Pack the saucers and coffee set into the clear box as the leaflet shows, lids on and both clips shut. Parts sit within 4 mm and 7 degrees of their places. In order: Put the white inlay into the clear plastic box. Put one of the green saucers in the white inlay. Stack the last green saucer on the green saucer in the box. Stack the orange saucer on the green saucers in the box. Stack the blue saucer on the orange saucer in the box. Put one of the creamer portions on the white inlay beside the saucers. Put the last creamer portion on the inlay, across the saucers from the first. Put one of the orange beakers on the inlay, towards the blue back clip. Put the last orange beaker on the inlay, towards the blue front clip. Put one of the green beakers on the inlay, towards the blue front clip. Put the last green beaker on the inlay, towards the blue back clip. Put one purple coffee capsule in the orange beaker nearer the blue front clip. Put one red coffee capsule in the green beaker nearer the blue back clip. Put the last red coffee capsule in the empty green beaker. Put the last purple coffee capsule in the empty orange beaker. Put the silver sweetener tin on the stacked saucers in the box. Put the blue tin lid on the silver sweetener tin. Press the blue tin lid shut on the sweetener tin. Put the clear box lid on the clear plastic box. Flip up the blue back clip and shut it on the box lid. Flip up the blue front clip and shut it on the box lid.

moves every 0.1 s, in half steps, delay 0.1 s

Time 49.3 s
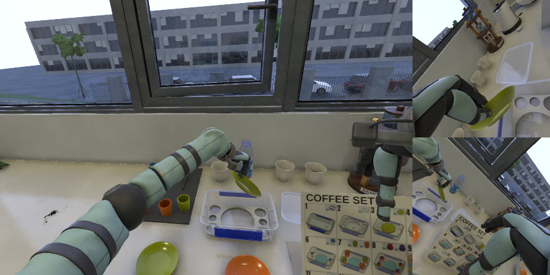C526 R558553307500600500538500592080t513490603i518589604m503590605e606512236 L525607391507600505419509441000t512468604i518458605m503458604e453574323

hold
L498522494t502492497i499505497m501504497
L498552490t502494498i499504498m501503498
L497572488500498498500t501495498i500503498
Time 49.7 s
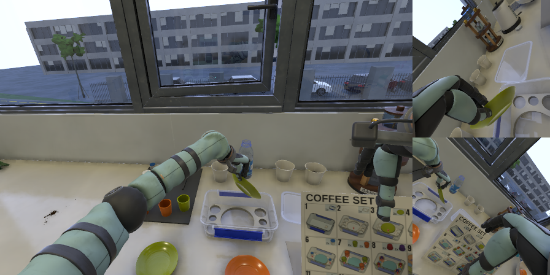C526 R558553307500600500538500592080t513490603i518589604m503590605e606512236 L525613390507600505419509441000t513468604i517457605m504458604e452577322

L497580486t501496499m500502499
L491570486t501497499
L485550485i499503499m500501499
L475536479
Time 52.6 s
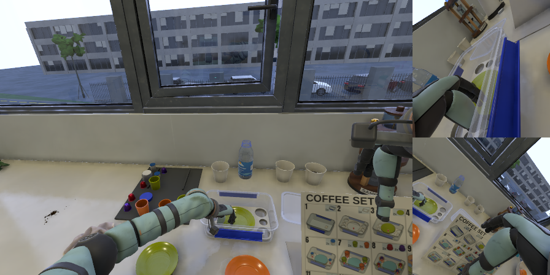C526 R558553307500600500538500592080t513490603i518589604m503590605e606512236 L511653377507600505420509441028t513481604i518441605m504441605e435598313

L498494496t500499499
L492480492t500499500
L485464489
L487440489
L492422492t500501500
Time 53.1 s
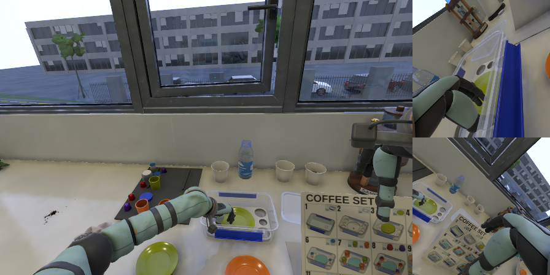C526 R558553307500600500538500592080t513490603i518589604m503590605e606512236 L509648376507600505420509441027t513480604i518441605m504441605e430596314

L498430496
L500450498
L500470498
hold
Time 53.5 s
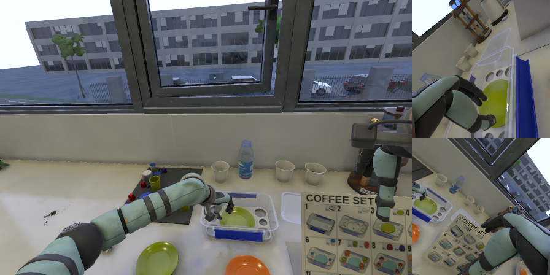C526 R558553307500600500538500592080t513490603i518589604m503590605e606512236 L508635375507600505420509441028t513481604i518441605m504441605e427591316

L500496498
hold
L496496496t500501500i500499500m500499500
L473488489502504498500
L447480480502508496500
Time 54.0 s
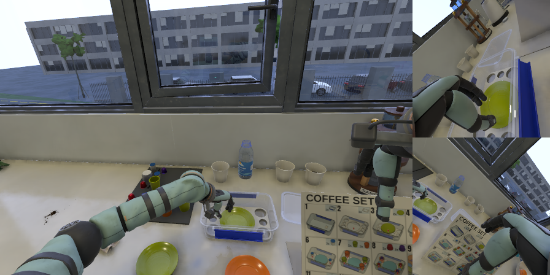C526 R558553307500600500538500592080t513490603i518589604m503590605e606512236 L507634375507600505420509441029t513481604i518440605m504440605e424591315

L423472471502512496500
L406468466502516496500
L400470462502516494500
L398478462500518494500
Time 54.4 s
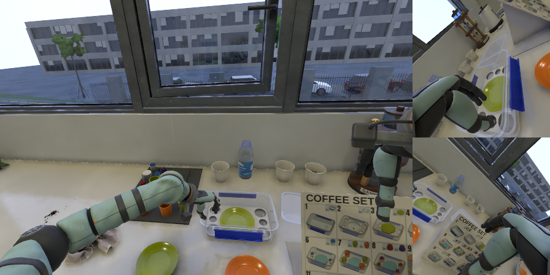C526 R558553307500600500538500592080t513490603i518589604m503590605e607512236 L490629368511599507415513449030t513482604i518440605m504440605e405586308

L396492463500518494500
L396506463502518494500
L398520462502518494500
L402534464502518494500
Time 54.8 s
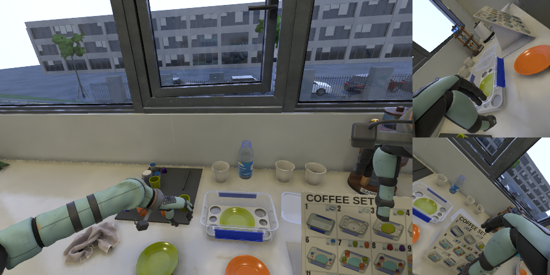C526 R558553308500600500538500592080t513490603i518589604m503590605e607512236 L468629360517598507410518461030t513482604i518440605m504440605e388582295

L408548466502518494500
L411558468502518494500
L415560470502518494500
L419558472502516496500
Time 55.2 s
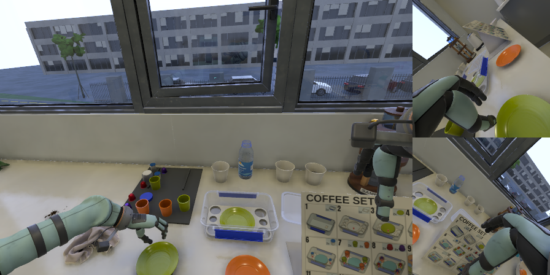C526 R559553308500600500538500592080t513490603i518589604m503590605e607512237 L448640352523597506406523474030t513482604i518440605m504440605e381588282

L433548475500512498500
L453534480500508498500
L475518489
L492504494500502500500
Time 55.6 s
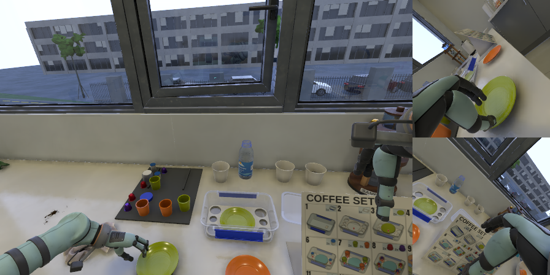C526 R559553308500600500538500592080t513490603i518589604m503590605e607512237 L436650347526596505405527482030t513482604i518440605m504440605e381593277

hold
hold
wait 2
L502496498
hold
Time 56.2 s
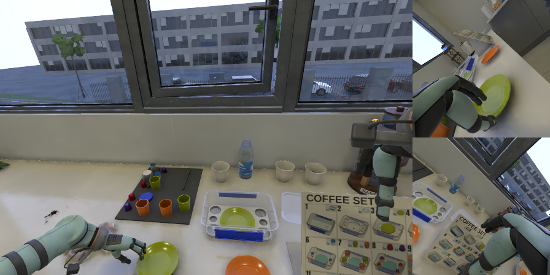C526 R559553308500600500538500592080t513490603i518589604m503590605e607512237 L435650347526596505405526483030t513482604i518440605m504440605e381593277

L502496498
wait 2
L502510498
L504524498500500502500
L506528500
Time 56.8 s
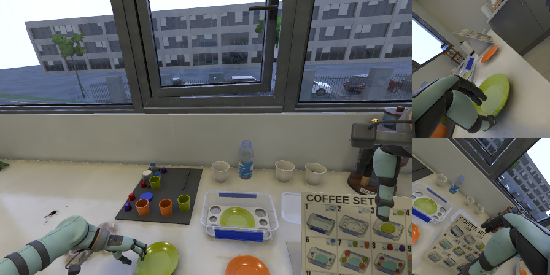C526 R559553308500600500538500592080t513490603i518589604m503590605e607512237 L436653347525597505405526483030t513482604i518440605m504440605e382595278

L508524500
L512516499
L514508499
hold
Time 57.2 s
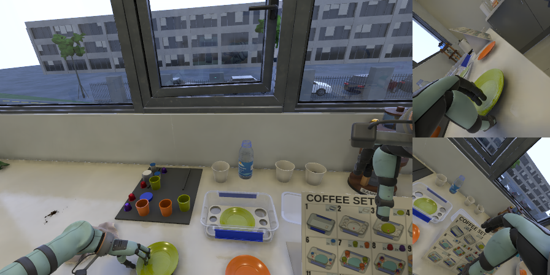C526 R559553308500600500538500592080t513490603i518589604m503590605e607512237 L438658347525597504405526483030t513482604i518440605m504440605e384598278

L504498498
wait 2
Lt500498500i500502500m500502500
Lt500496500i500504500m500504500
Li500504500
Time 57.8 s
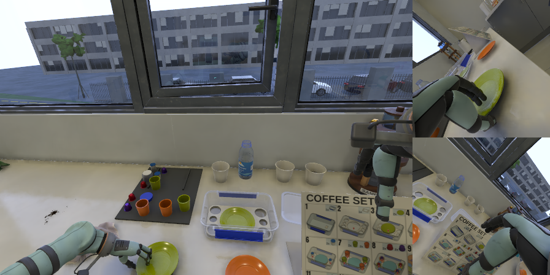C526 R559553308500600500538500592080t513490603i518589604m503590605e607512237 L438658348525597505405525483027t513481604i518441605m504441605e384598279

Lt500496500i500504500m500504500
Lt500497500i500504500m500504500
Lt500497500i500504500m500504500
Lt500497500i500504500m500504500
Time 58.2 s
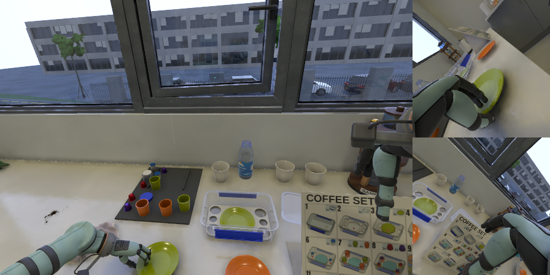C526 R559553308500600500538500592080t513490603i518589604m503590605e607512237 L438658348525597505405526483018t513477604i518446605m504446605e384598279

Lt500497500i500504500m500504500
Lt500496500i500504500m500504500
Lt500496500i500505500m500504500
Lt500496500i500505500m500504500
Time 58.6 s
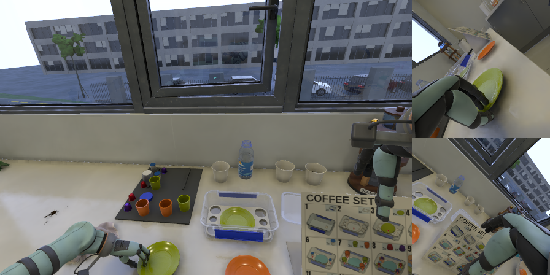C526 R559553308500600500538500592080t513490603i518589604m503590605e607512237 L438658348525597505405526483011t513474604i518451605m504450605e384598279

Lt500501500i500505500m500499500
Li500505500
Lt500494499i500502499m500502499
Lt501488497i500505498m500505499
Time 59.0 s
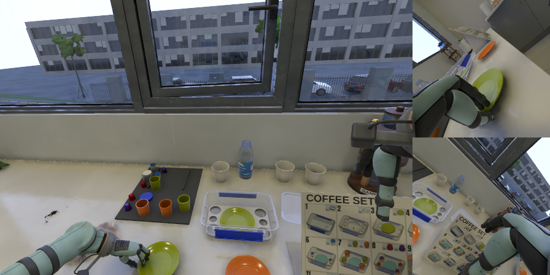C526 R559553308500600500538500592080t513490603i518589604m503590605e607512237 L438658348525597505405526483010t513475605i518455606m504450605e384598279

Lt501490498i500503498m500504499
L500494498t501490497i499505498
L504476498500502500500t501489497m500504499
L510454498i499506497m500505498
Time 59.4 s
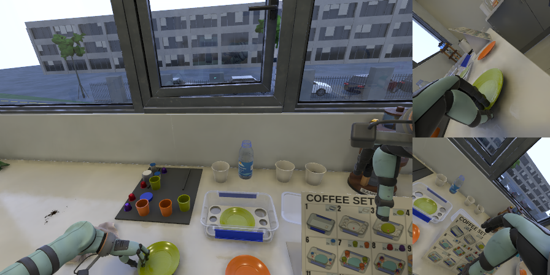C526 R559553308500600500538500592080t513490603i518589604m503590605e607512237 L439656348526597505405526483006t513472604i517455605m504452605e384597279

L514438499t501489496i500507497m500505498
L514426499t501489497i500508497
L516416499t500490497i500508497m500503499e483448513
L520408499t500490497i499509497e485442515
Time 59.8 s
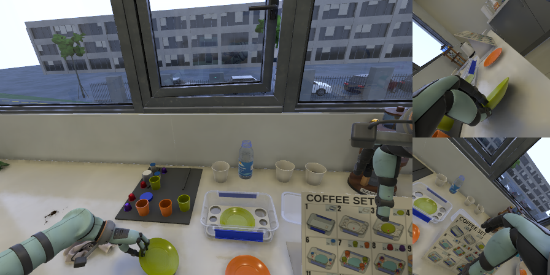C526 R559553308500600500538500592080t513490603i518589604m503590605e607512237 L442641348525597505405525483000t513467603i518456605m503455604e380588280

L532406505t501490496i499510496m500504498e493448520
L547406514500498500500t501489496i499511495m501506498e505454532
L563418523500496500500t502488495i499512494m501506497
L575428529500494500500t502487495i499513494m501507497
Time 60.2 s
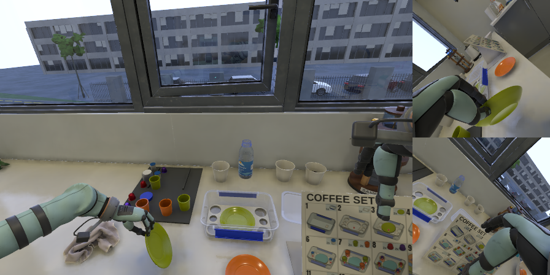C526 R559553308500600500538500592080t513490603i518589604m503590605e607512236 L451622352524597505405525482000t513466603i517457605m504455605e380577286

L584434532500492500500
L584434534500492500500
L585436532500494500500
L588442534500492502500t502486494i501514493
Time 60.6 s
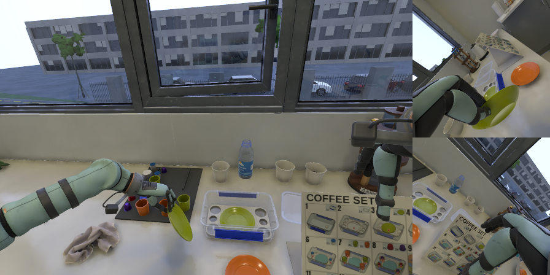C526 R558553307500600500538500592080t513490603i518589604m503590605e607512236 L469608360523597505406524477000t512466603i515457605m504456604e390574299

L592454536502492502500
L596464538502492500500
L600480538500492500500i498512494
L602494540500492500500
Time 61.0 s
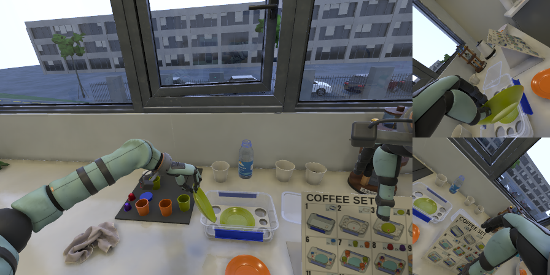C526 R558553307500600500538500592080t513490603i518589604m503590605e607512236 L489601370522597506407522471000t513466603i520458604m505456605e406574312

L600508540502492502500
L598520538502492502500
L598526538502492502500
L594528536502492502500
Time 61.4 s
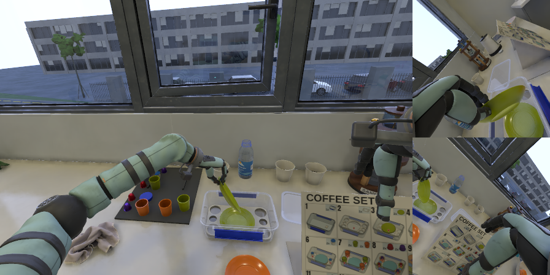C526 R558553307500600500538500592080t513490603i518589604m503590605e606512236 L510605380520598507408521466000t513467603i521458604m505455605e428576321

L577522529t503485494i496511495m499507496
L557516520502496500500
L528510509
hold
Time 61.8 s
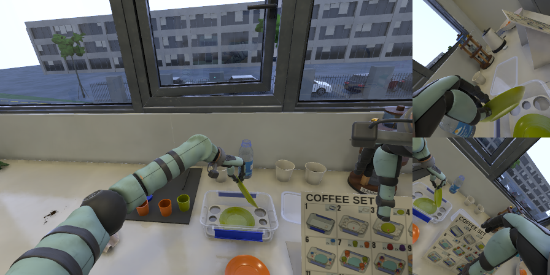C526 R558553307500600500538500592080t513490603i518589604m503590605e606512236 L523608386519598508409520463000t513467604i522460604m503456605e442577323

hold
hold
L500498498t505484493
Li494511494
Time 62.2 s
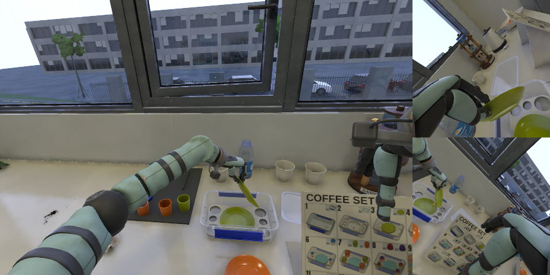C526 R558553307500600500538500592080t513490603i518589604m503590605e606512236 L523609386519598508409521463000t513467604i522460604m503456605e443577323

L500510498t505487495i494509495m501506496
L498534500t504490497i495508496m501505497
L498556502t504492498i498506497m501504498
L498572504500498500500t504493498i501505498m500502499
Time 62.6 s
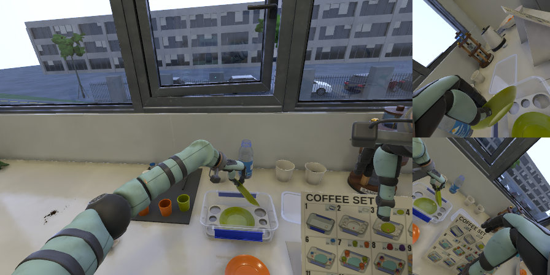C526 R558553307500600500538500592080t513490603i518589604m503590605e606512236 L523616387519598508409521463000t513468604i516457605m504457604e444581322

L496570502t503494498i501504498m500501499
L492556496i500505498m500501499
L484542491t502496499
L471532485
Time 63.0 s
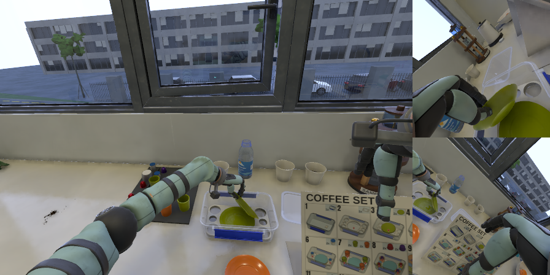C526 R558553307500600500538500592080t513490603i518589604m503590605e606512236 L521630387519598508410520462000t514468604i517456605m504457604e445587319

L465528486t501496499
L465532486m500501500
L467536485
L473538487e482516491
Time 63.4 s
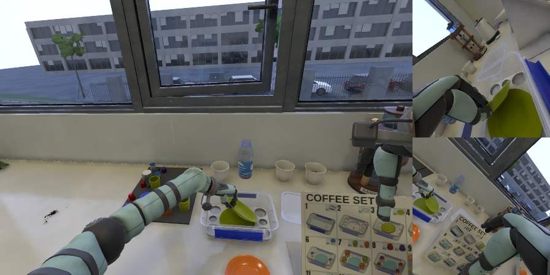C526 R558553307500600500538500592080t513490603i518589604m503590605e607512236 L514638384519598508410521462000t514469604i517457605m504457604e438593317

L475540489i500504499
L478542491
L484540491
L486538493
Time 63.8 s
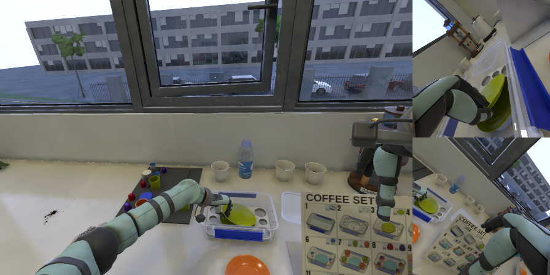C526 R558553307500600500538500592080t513490603i518589604m503590605e606512236 L509648382519598508410521462001t514471605i517457605m504457604e435597314

L492528494
L496512494t500491497m500499500
hold
hold
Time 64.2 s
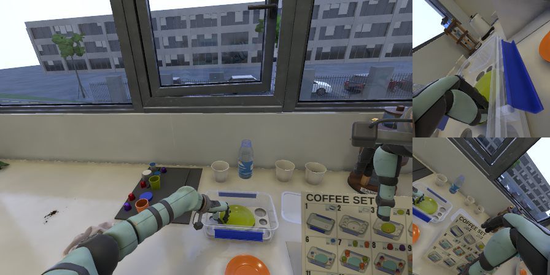C526 R558553307500600500538500592080t513490603i518589604m503590605e606512236 L508652381519598508410521462003t514473605i517458605m504456604e436599313

hold
Lt500495499i500501499
Lt501500500i500500501
Lt500501500i500499500m500499500
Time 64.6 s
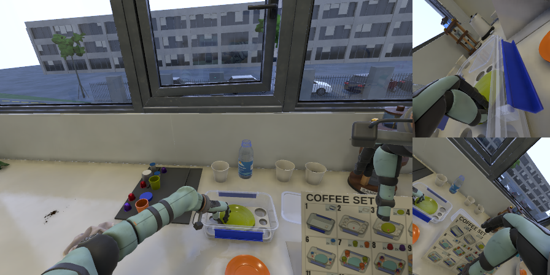C526 R558553307500600500538500592080t513490603i518589604m503590605e606512236 L508652381519598508410521462005t514474605i517457605m504455604e436599313

Lt500501500i500498500m500498500
Lt500502500i500497500m500497500
L500496498t500502500i500497500m500497500
Lt499507499i500488500m500491501
